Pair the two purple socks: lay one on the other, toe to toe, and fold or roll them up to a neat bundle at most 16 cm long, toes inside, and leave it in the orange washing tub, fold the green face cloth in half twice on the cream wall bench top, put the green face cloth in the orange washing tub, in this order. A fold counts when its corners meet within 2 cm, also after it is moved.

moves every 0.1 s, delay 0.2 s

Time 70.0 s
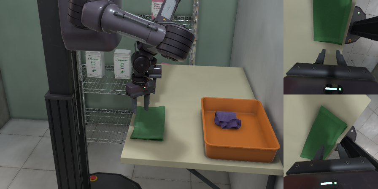C527 R499668543500600500417500444048e522574476 L509668585500600500400500505038e536567644

R518490543500461500500e509481542 L538491522
R517491542501462500503 L538491522500500500505
R514493534501468500500 L538491521
R510494524501477500500 L536491520e490487512
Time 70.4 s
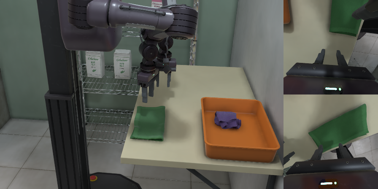C527 R507664562500600500463500407056e529565498 L526665595500600500400500505043e529558658

R505496512500488500500 L529492516e493490508
R500498503500496500500 L520494511
L510496505
L503498501
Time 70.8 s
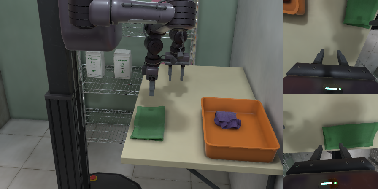C527 R511662572499600499492499400056e529561508 L541661604499600499400499505043e524553664

hold
hold
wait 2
R499500498
L499500498
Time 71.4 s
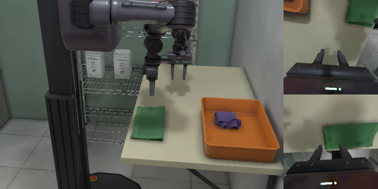C527 R511662572500600500492500400056e529561508 L543661605500600500400500505043e523553665

hold
hold
hold
R498508499
R496517499500501499500
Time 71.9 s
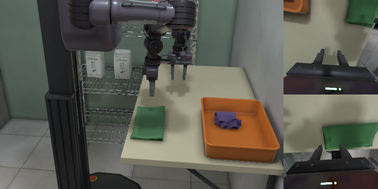C527 R511662571500600500492500400056e529561508 L543661605500600500400500505043e523553665

R493526499
R492532500501502500500
R494534500
R496533499500501500500
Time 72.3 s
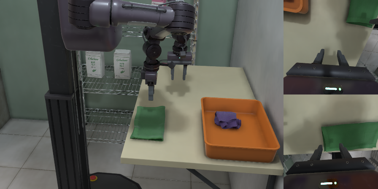C527 R510669571500600500491500400056e528566509 L543661605500600500400500505043e523553665

R497527499e494524500
R498519499e494522497
R499510499
R499502499500501499490
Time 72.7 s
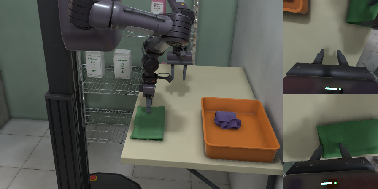C527 R508683571500600500489500401056e526576511 L543661605500600500400500505043e523553665

R499501498500500500490
R499501497500500500490
R499501495500500500490 L499499499
R498501493501500500490
